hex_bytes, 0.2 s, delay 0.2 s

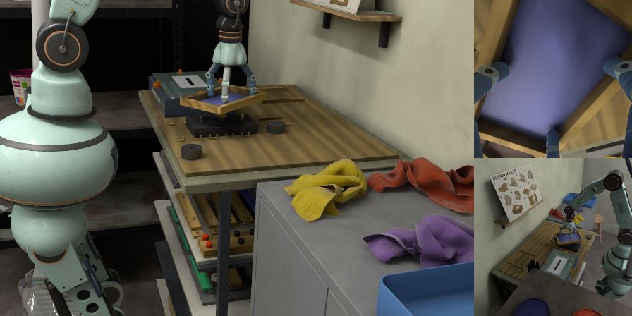R -10 382 1420, 0 100 0, 80 -1 -60, 119, tips 0 -62 147, 61 34 148, -62 35 147. Base. Camera 495, 1 37 93, 100 -3 0

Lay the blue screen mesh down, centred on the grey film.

98F62A7A78017FD624000800800800800800800800800800800800800
